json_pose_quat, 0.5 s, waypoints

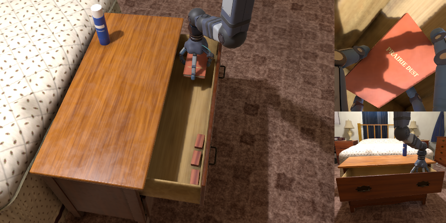R 234 -88 93, 0 0 -100, 82 57 0, 90, tips 0 -55 147, 91 0 145, 0 51 146, -91 0 145. Base. Camera -480 729 1158, 46 -40 -80, -70 -71 -5
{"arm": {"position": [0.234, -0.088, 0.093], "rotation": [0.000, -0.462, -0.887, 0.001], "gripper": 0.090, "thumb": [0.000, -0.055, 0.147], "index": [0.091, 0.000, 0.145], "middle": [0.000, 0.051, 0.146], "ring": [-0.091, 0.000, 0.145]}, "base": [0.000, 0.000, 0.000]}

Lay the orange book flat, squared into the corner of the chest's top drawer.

{"arm": {"position": [0.236, -0.087, 0.035], "rotation": [-0.002, -0.463, -0.887, 0.001], "gripper": 0.076, "thumb": [0.000, -0.030, 0.142], "middle": [0.000, 0.016, 0.137]}}
